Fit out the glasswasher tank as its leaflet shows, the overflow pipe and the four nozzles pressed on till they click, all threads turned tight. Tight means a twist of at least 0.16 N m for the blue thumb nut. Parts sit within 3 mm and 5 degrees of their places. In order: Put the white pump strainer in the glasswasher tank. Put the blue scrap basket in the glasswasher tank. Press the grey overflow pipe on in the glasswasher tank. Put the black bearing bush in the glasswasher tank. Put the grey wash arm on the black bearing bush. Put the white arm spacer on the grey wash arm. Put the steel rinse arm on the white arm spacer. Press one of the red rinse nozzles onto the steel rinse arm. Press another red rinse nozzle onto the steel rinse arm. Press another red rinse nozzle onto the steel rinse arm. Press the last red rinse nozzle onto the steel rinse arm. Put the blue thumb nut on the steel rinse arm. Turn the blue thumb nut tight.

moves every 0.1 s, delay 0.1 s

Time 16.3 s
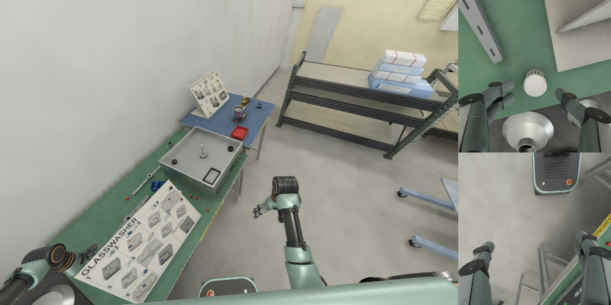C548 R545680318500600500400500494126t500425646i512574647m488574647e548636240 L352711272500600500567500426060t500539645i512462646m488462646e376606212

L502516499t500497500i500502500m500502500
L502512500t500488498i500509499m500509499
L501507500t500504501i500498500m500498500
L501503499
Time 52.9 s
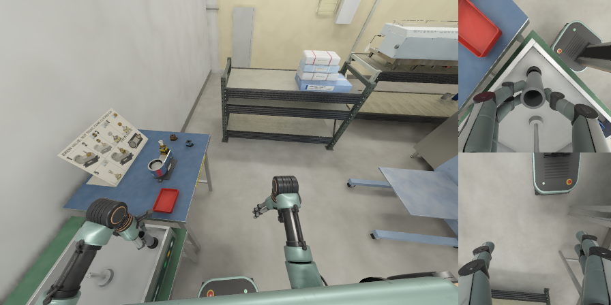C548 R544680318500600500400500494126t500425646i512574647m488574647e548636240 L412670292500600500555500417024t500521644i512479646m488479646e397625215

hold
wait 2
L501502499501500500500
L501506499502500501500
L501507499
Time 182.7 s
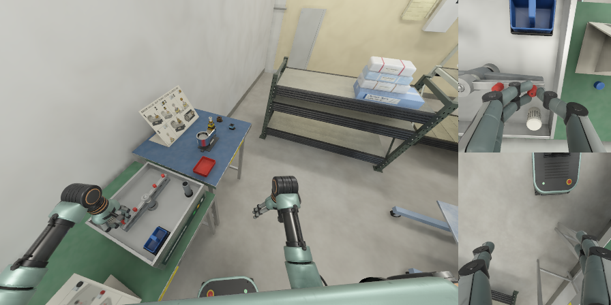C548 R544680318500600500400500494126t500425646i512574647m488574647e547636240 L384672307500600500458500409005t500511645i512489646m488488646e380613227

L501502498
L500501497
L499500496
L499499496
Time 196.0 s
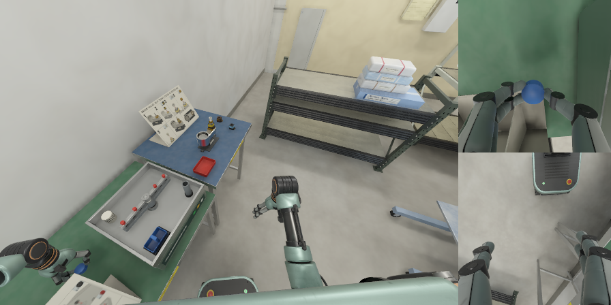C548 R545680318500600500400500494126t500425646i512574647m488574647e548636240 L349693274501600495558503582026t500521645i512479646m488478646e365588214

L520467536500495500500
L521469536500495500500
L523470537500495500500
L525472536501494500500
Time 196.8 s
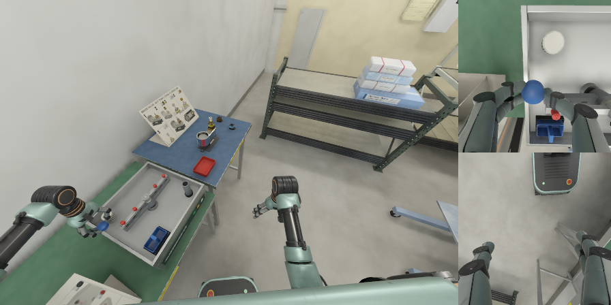C548 R544680318500600500400500494126t500425646i512574647m488574647e548636240 L368670305502600498544501590026t500521645i512479646m488478646e370600226

L531481537501494501500
L533484537501494501500
L536488536501494501500
L537492535501493500500
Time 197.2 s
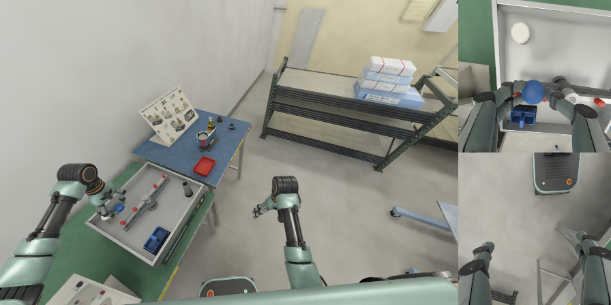C548 R544680318500600500400500494126t500425646i512574647m488574647e548636240 L381663321501600499536500593026t500521645i512479646m488478646e383615241

L534498531501493500500
L530503526501494501500
L523506517500496501500
L516507510500497501500
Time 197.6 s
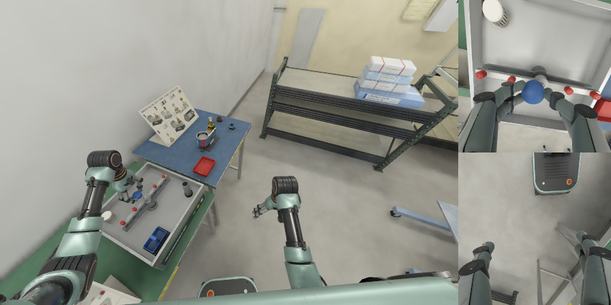C548 R544680318500600500400500494126t500425646i512574647m488574647e547636239 L396664335501600500526500596026t500521645i512479646m488478646e403623258

L508504504
hold
hold
L500499499
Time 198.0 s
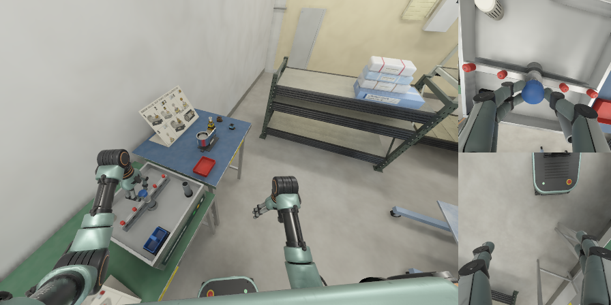C548 R544680318500600500400500494126t500425646i512574647m488574647e547636240 L398665336500600500525500597026t500521645i512479646m488478646e406624259

hold
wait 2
L499502500
L497505500
L497506500
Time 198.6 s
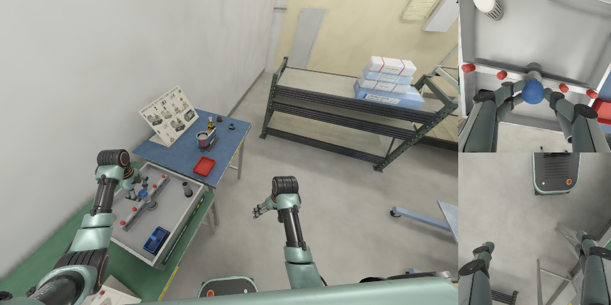C548 R544680318500600500400500494126t500425646i512574647m488574647e547636240 L397666337500600500525500597026t500521645i512479646m488478646e406624259

L499506499
L501506499
L501506499
L501505498
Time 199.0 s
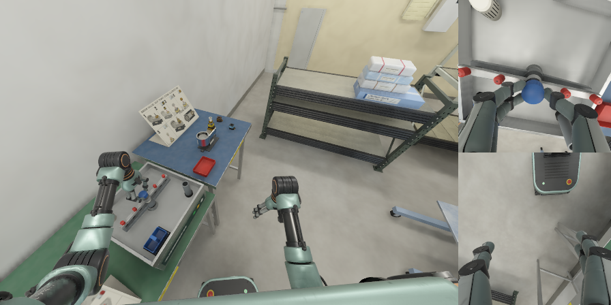C548 R544680318500600500400500494126t500425646i512574647m488574647e547636240 L397669337500600500525500597026t500521645i512479646m488478646e406624259

L500504499500503500500
L500502499500522500500
L501501499501543500500
L501501499501554500500
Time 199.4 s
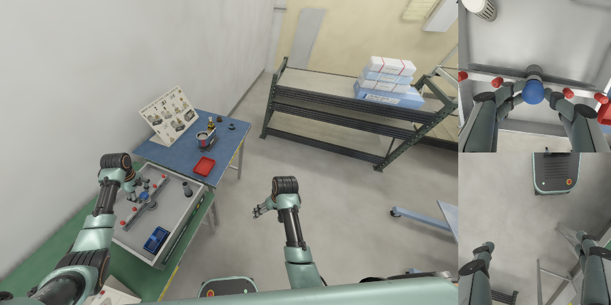C548 R544680318500600500400500494126t500425646i512574647m488574647e547636240 L397670337500600500546500589026t500521645i512479646m488478646e406624259

L501501498500555500500
L501501498500554500500
L500501498500555500500
L500500498500556500500
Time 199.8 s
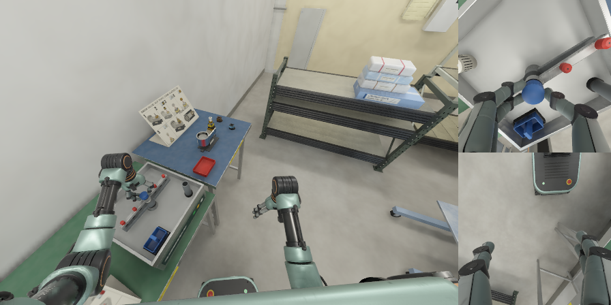C548 R544680318500600500400500494126t500425646i512574647m488574647e547636240 L397670337500600499593500538026t500521645i512479646m488478646e406625259

L500500498500556500500
L500501498500555499500i500516495m500518494
L499500498500554499500
L499500498500555500500
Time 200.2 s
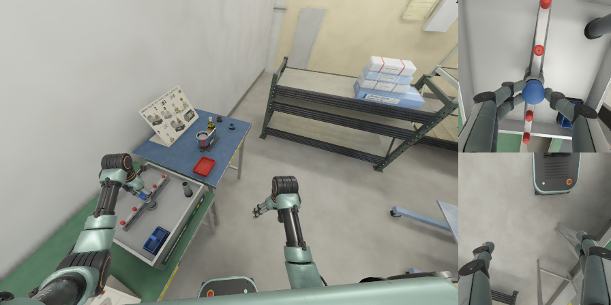C548 R544680318500600500400500494126t500425646i512574647m488574647e547636240 L397670336500600499586500448026t500522645i512479646m488478646e406625258

L499500498500555500500
L499500498500555500500
L499500499500554500500
L498500499500555500500
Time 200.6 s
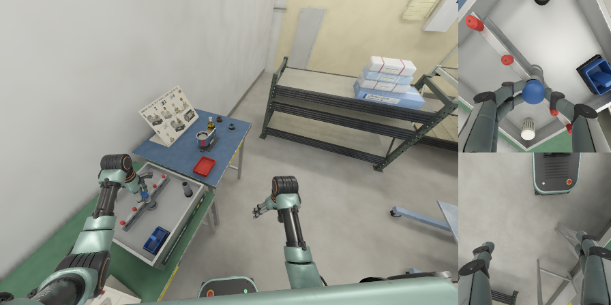C548 R544680318500600500400500494126t500425646i512574647m488574647e547636240 L397671336499600500520500402026t500522645i512479646m488479646e406625258

L498500499500554500500
L498500499500554500500
L498500500500555500500
L498500500500556500500
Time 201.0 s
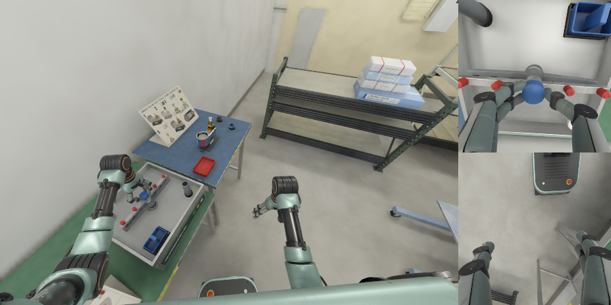C548 R544680318500600500400500494126t500425646i512574647m488574647e547636240 L396671336500600501442500418026t500522645i512479646m488478646e405625257

L499500500500554500500
L499500500500555501500
L499500500500555501500
L499500500500555500500
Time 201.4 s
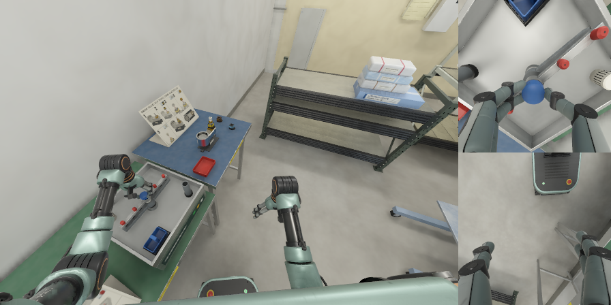C548 R544680318500600500400500494126t500425646i512574647m488574647e547636240 L396671336500600501401500486026t500521645i512479646m488478646e405625258

L499500501500554500500
L500500501500555501500
L500500500500554501500
L500500500500555500500
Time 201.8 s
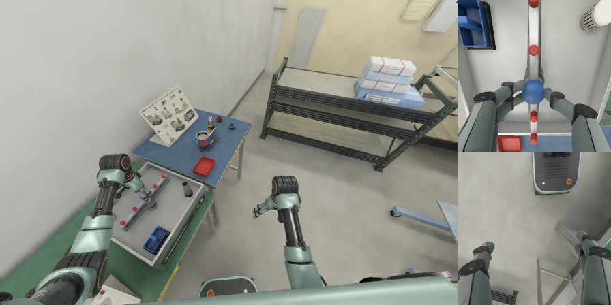C548 R544680318500600500400500494126t500425646i512574647m488574647e547636240 L396671336500600500416500555026t500521645i512479646m488478646e405624258

L500500500500550500500
L500500500501531500500
L500499500501512500500
hold
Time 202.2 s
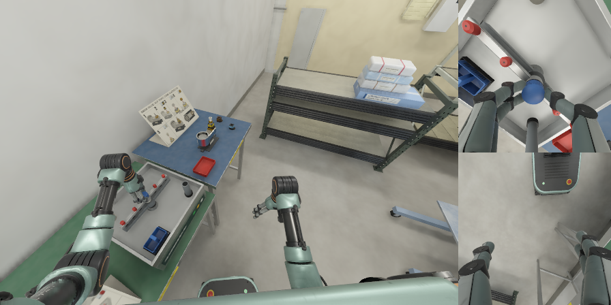C548 R544680318500600500400500494126t500425646i512574647m488574647e547636240 L396671337501600500470500595026t500521645i512479646m488478646e406624259

hold
Lt500484494i500512496m500514495
L500500499t500495498i500504499m500505499
Lt500501500i500499500m500499500
Lt500502500i500498500m500498500
Lt500503500i500497500m500497500
Lt500504500i500496500m500496500
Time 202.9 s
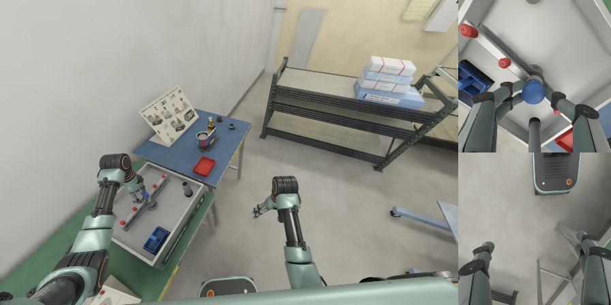C548 R544680318500600500400500494126t500425646i512574647m488574647e547636240 L396671337501600500471500596030t500524645i512477647m488476647e406624259

Lt500508500i500492500m500492500
Li500494500
L501498499m500496500
hold
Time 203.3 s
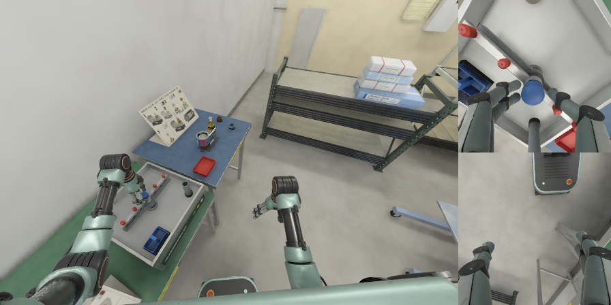C548 R544680318500600500400500494126t500425646i512574647m488574647e547636240 L396671337501600500470500596045t500531645i512470647m488468647e406624258

L501499499500497500500
L500499499500478500500
L500499499500457500500
L500499498500448500500
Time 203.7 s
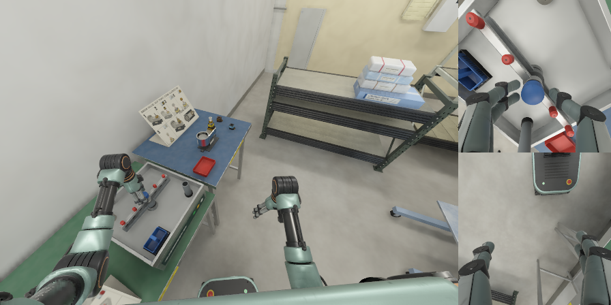C548 R544680318500600500400500494126t500425646i512574647m488574647e547636240 L396671337501600500450500587046t500532645i512469647m488468647e406624258

L500499498500446500500
L500498498500446500500
L501498498500446500500
L501499498499447500500
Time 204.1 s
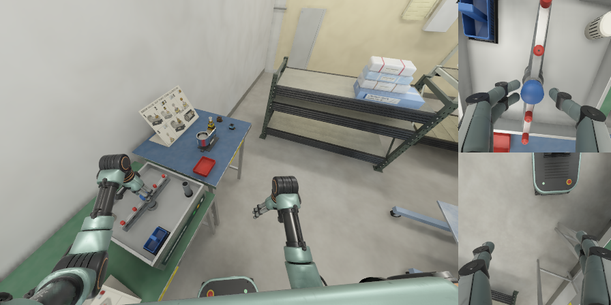C548 R544680318500600500400500494126t500425646i512574647m488574647e547636240 L396671336500600501401500515046t500532645i512469647m488468647e405625258

L501499498499445500500
L501499498500445500500
L501499498500446500500
L501499499500447500500
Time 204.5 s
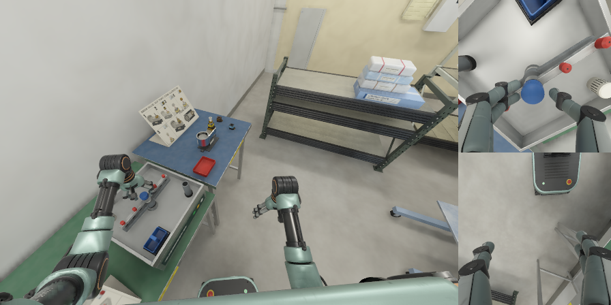C548 R544680318500600500400500494126t500425646i512574647m488574647e547636240 L396671336500600500416500445046t500532645i512469647m488468647e406625257

L502499499500447500500
L502499499500445500500
L502498499500445500500
L502498499500446500500
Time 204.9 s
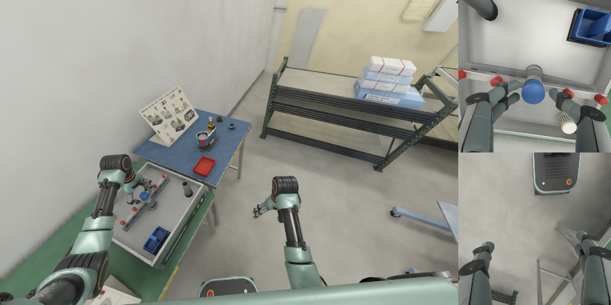C548 R544680318500600500400500494126t500425646i512574647m488574647e547636240 L397671336500600500491500400046t500532645i512469647m488468647e406625258

L501499499500446501500
L501499499500446501500
L502499500500445500500
L501499500500447500500
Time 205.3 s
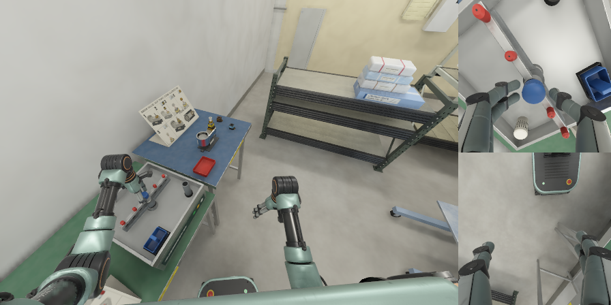C548 R544680318500600500400500494126t500425646i512574647m488574647e547636240 L397671336500600499566500425046t500532645i512469647m488468647e407625258

L501499500500446500500
L501499500500446500500
L501499500500450500500
L501499499500468500500
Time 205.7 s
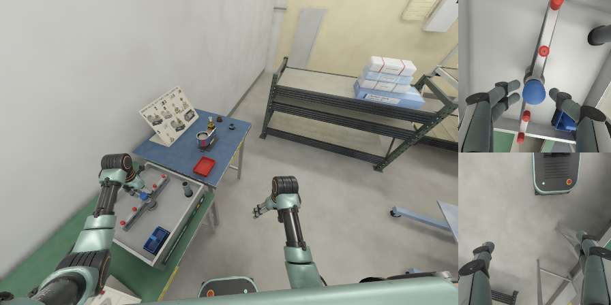C548 R544680318500600500400500494126t500425646i512574647m488574647e547636240 L397671336500600499600500494046t500532645i512469647m488468647e407625259

hold
hold
hold
Lt500492500i500508500m500508500
Lt500488500i500512500m500512500
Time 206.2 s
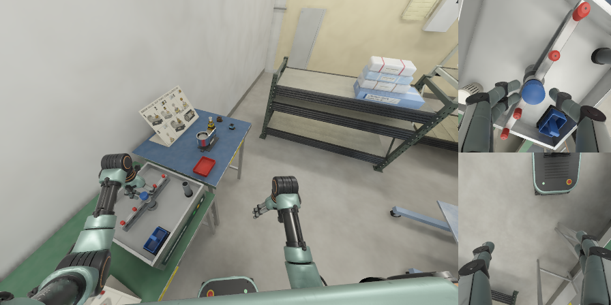C548 R544680318500600500400500494126t500425646i512574647m488574647e547636240 L397671336500600499600500504046t500532645i512469647m488469647e407625259

Lt500488500i500512500m500512500
Lt500498500i500501500m500501500
L500499499501499500500t500496498i500503498m500503498
Lt500490496i500508497m500508497
